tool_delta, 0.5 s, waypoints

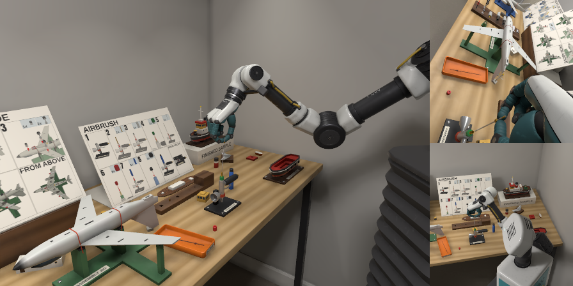R 24 306 939, 0 100 0, -79 0 -62, 0, tips 18 37 107, 20 51 107, 6 44 67, -10 42 60, -21 40 55. Base. Camera 538, 0 31 95, 100 0 0

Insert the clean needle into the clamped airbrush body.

R500500507t500502499i500497498m500500500r500500500l500500501 B500500500
